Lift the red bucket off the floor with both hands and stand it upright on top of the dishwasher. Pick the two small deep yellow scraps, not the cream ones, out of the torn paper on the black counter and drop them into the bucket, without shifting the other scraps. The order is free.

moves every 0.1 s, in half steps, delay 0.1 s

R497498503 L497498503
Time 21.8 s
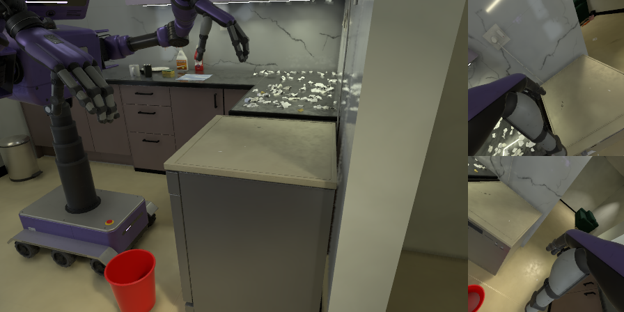C525 R384567479500600500596500472168t526482716i537682718m507683719r478684713l451681680e260565450 L483547612500600500404500528168t526519716i537318718m507317719r478316713l451319680e416527727

R497502500 L497502500
R497512500e530526505 L497512500e502538473
R497524500e534544507 L497526500e505564468
R500538500e532554505 L500542500e507576466
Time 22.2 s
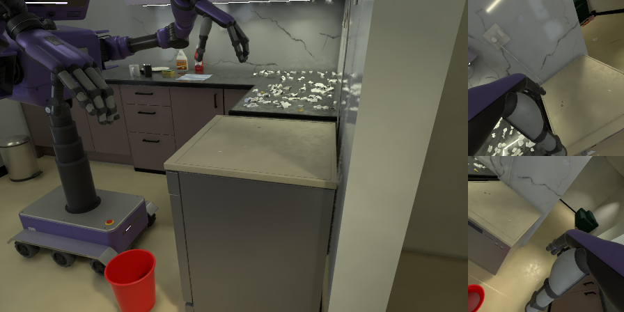C525 R384570479500600500596500472168t526481716i537682718m507683719r478684713l451681680e261569451 L483550612500600500404500528168t526519716i537318718m507317719r478316713l451319680e417533725

R500544500e530554502 L500548500e506576466
R497552500e531562504 L497554500e507584466
R497542500e531558504 L496546498501500501500e506570469
R497540500501500501500e532554502 L499540499e505560470
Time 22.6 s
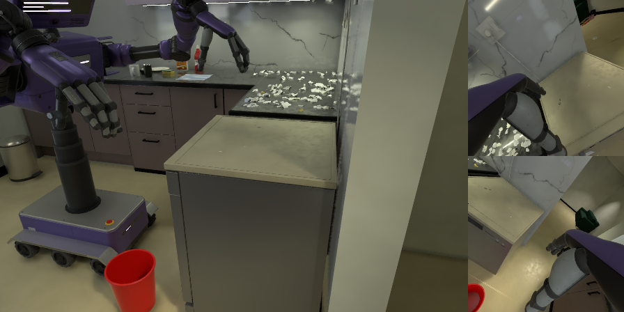C525 R385581479500600500596500472168t526481716i537682718m507683719r478684713l451681680e261579450 L484562612500600499404500527168t526519716i537318718m507317719r478316713l451319680e419550722

R497538500e535554502 L499536501e505560470
R497542500e534558504 L497542500e506564475
R500542500e531556504 L497544500e505562476
R497536500e530548502 L496536501e505554476
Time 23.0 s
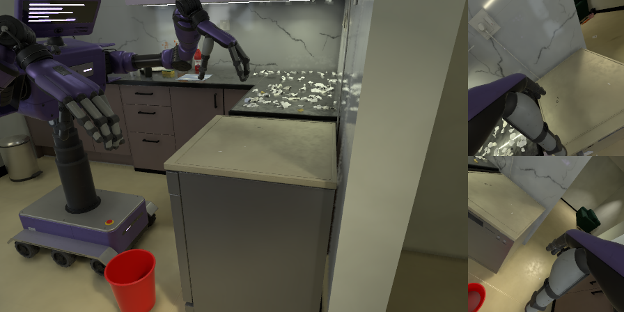C525 R385590479499600500596501472168t526481716i537682718m507683719r478684713l451681680e263590450 L484571612500600500404500527168t526519716i537318718m507317719r478316713l451319680e420563720

R497534500e531548501 L496532498e506552478
R496538501e531554501 L497538500e506558478
R499544501e531558501 L499546499e506564478
R497542500e532556502 L499542501e506562478
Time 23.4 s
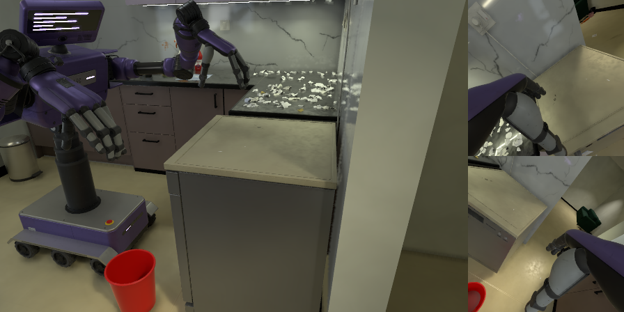C525 R385600479500600500596500472168t526481716i537682718m507683719r478684713l451681680e264599449 L484581612500600500404500527168t526519716i537318718m507317719r478316713l451319680e422575717

R497538500e531552501 L496536501e506558478
R497538500e531552501 L494536500e506558478
R497538500e531554501 L497540500e506560475
R497538500e531554501 L500540500e506560475
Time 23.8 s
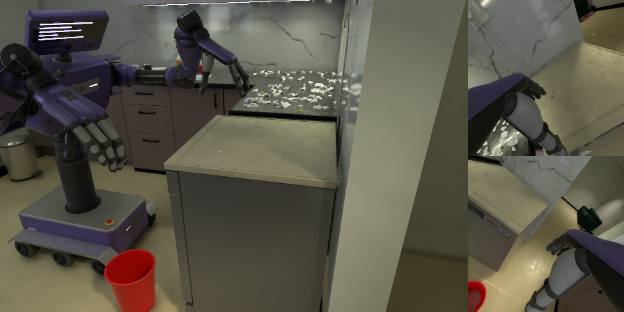C525 R385608479500600500596500472168t526481716i537682718m507683719r478684713l451681680e265609448 L484588612500600500404500527168t526519716i537318718m507317719r478316713l451319680e424588715

R497538500e528554501 L496536501e506562475
R496534501e530552499 L494530503e505560473
R496526501e535550499 L494522500e505552473
R497514500500500500500e534538501 L496512498e502538473
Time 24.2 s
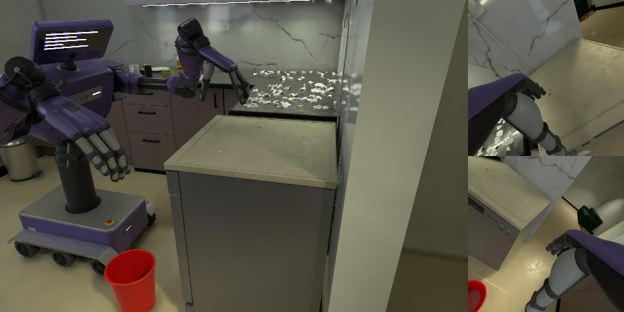C525 R384615479500600500596500472168t526481716i537682718m507683719r478684713l451681680e266618448 L484596612500600499404500527168t526519716i537318718m507317719r478316713l451319680e426600711

R497500500e530522502 L494500500e498522477
R496494501 L496492501501500499500e496508487
Le496506493
hold
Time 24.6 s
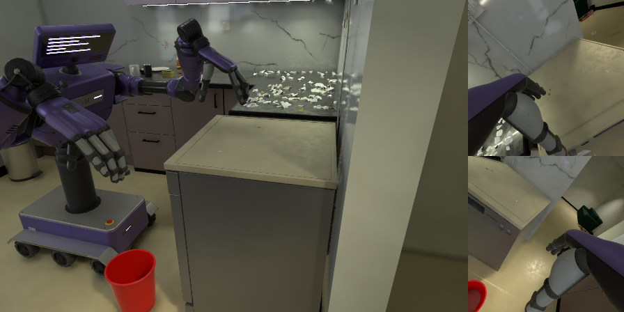C525 R384615479500600500596500472168t526481716i537682718m507683719r478684713l451681680e268619448 L483594612500600499404501527168t526519716i537318718m507317719r478316713l451319680e426601708

L500508500
hold
Li501500500r500503500
Li502500500m501500500r500534500l501514507
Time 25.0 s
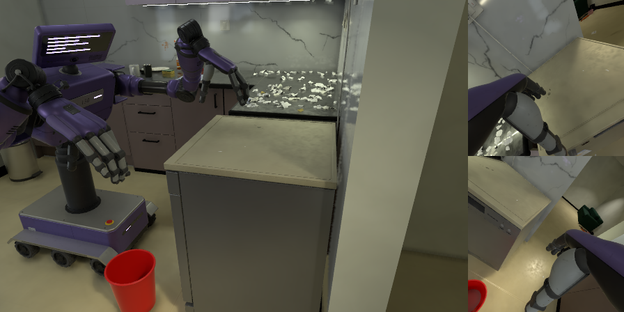C525 R384615479500600500596500472168t526481716i537682718m507683719r478684713l451681680e268619448 L483595612500600500404500527168t526519716i537318718m507317719r478317713l451319680e426602708

Li504500500m503500500r501589476l506562509
Lm504500500r504604424l512604475
Lr504564411l511589424
Lr502518444l506540425
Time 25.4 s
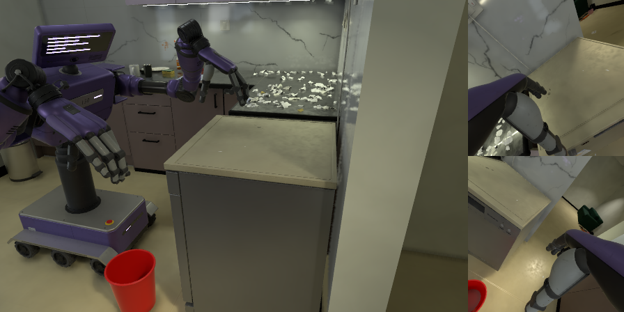C525 R384616479500600500596500472168t526481716i537682718m507683719r478684713l451681680e268619448 L483596612500600500404500527168t526519716i541318718m511317719r482430639l462430650e426602708

Lr501501484l500504459
Lr501500496l500496489
Lr501500496l501498494
Ri501500500r500497500 Lr500500496
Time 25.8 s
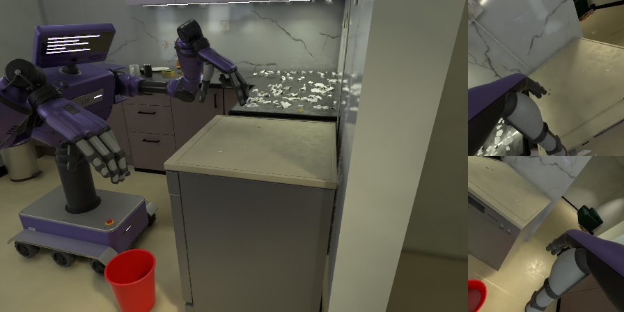C525 R384616479500600500596500472168t526482716i537682718m507683719r478684713l451681680e268619448 L483596612500600500404500527168t526519716i541318718m511317719r483431619l463432606e426602708

Ri502500500m501500500r500466500l501486507 Lr500500496l500500497
Ri504500500m503500500r501411475l506438509
Rm504500500r504396424l512396474 Lr500499498
Rr504436411l511411424
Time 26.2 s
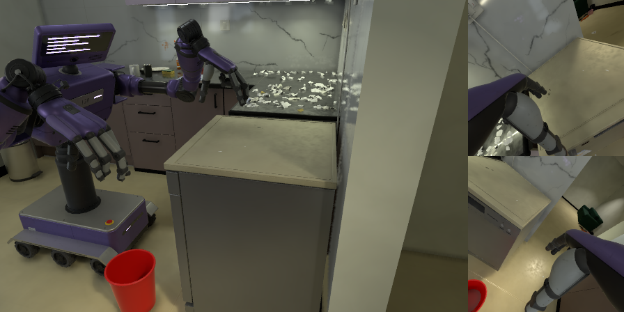C525 R384616479499600500596501472168t526481716i541682718m510683719r480587678l457606685e268619448 L483596612500600500404500527168t526519716i541318718m511317719r483430616l463432604e426602708

Rr502482444l506460425
Rr501499484
Rr501500496l500504489
R497500500t500503501i500498501m500497500r500501493l500502493 L493498501t500497501i501502501m500503500
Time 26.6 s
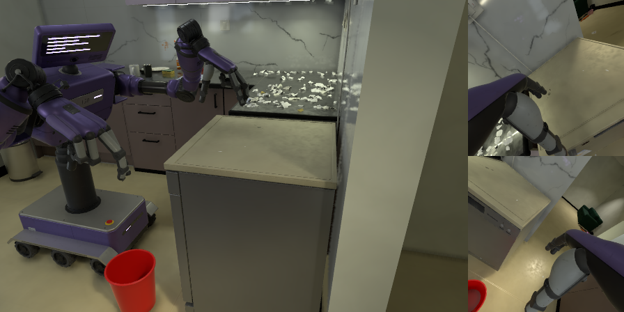C525 R384616479499600500596500472168t526481716i541682718m511683719r483569622l463567609e268619448 L483596612500600500404500527168t526519716i541318718m511317719r483430616l463432604e426602708

R497506500499498499500t500504501i500496501m500498500 L476494506500502500500t500496501i500504501m500502500r500500499l501500499e504502513
R497512500499496499500t500502501i500495501m500497500e493502498 L454490513499504499500t500497501i500505501m500503500l501500500e509496536
R497520503501494499500t500505501i500496501m500496500e484502498 L430490517497506497500t500495501i500504501m500504500e513488557
R498526504501494499500t500512503i500494501m500492500r500501495l501501496 L413492519496510498500t500489503i500506501m500508501r500499496l500499496e515480574
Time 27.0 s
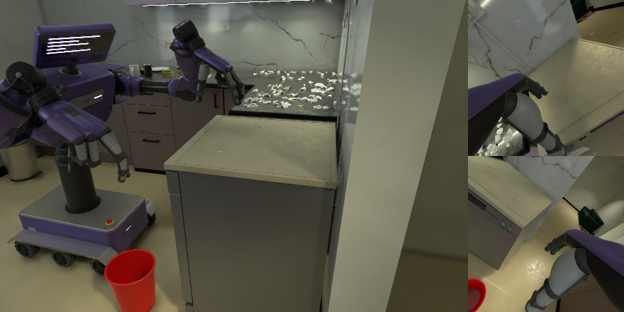C525 R384619479500600500597500476165t526486718i541676720m511678719r482570615l462568604e264618447 L472595614504600498405504530163t527512718i541324720m511322719r483430615l463432604e428600716

R500536506500492497500t500504501i501499500m500499500r500501500l501500500 L401500517493514501500t500497500i500501500m500501500r499500500l500500501e514480581
R501542507500488497500t500505501i500498500m500498500r500501498l501500499 L395512512491518503500t500495501i500502500m500502500r499500499l500500499e511482587
R501544507501486499500t500495499i500500499m500497500r500500502l500499502 L395524506489522503500t500504499i500500499m500502500r500500502l500501502e508488595
R503546509503484500500t500502498i500497499m500495500l500500501 L397534499486526502500t500497499i500503499m500505500e505498595
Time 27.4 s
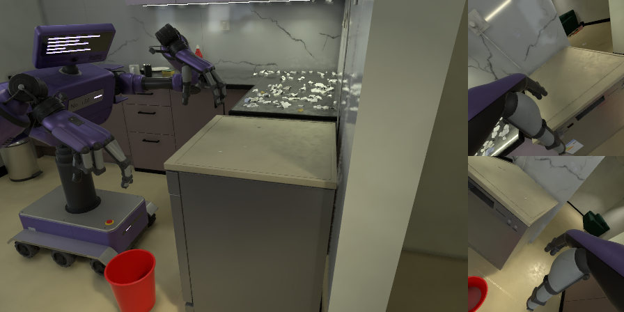C525 R385627481500600500599500484155t527492719i541673720m511674719r483571614l463568603e257619447 L453598615509599491409511540155t527508719i541327720m511325719r482430614l462431603e430595736

R505550511503482500500t500498498i500497499m500495500r500500502 L404550492486530502500t500502499i500503500m500504500e502536575
R505552514501482499500t500503499i500495500m500495500 L411560485484532501500t500497499i500505500m500504500r500500501e499578554
R505552514501482499500t500504500i500495500m500495500 L418568478484532501500i500505500m500505500e496602545
R505552517503480497500t500506500i500494500m500495500 L424574475483532500500t500494500m500505500e490608542
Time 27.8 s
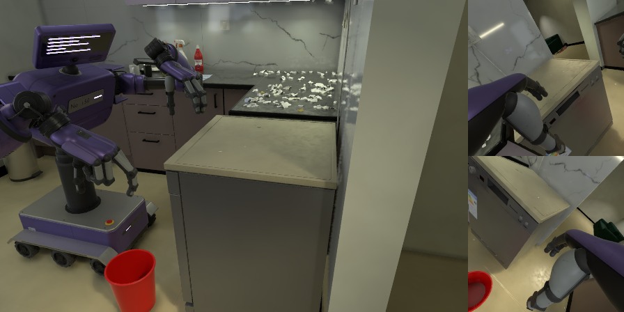C525 R387639484499600501600501499147t527494718i541667719m511668719r483571616l462568604e252622448 L434610611511597478421522557147t527506718i541333720m511331719r483430616l462432604e430605749

R507556516503480497500t500505500m500495500 L433582473484530498500t499497500i500504500m500505500e486614546
R504558516503480497500t500504500i500495500m500495500 L438588470483530497500t499497500i500505500m500505500
R502558517503480497500t500505500m500496500 L443588469485530495500t500497500i500505500m500505500
R502562517503478497500m500498500r500500499 L447590468485530495500t500493500i500504500m500505500
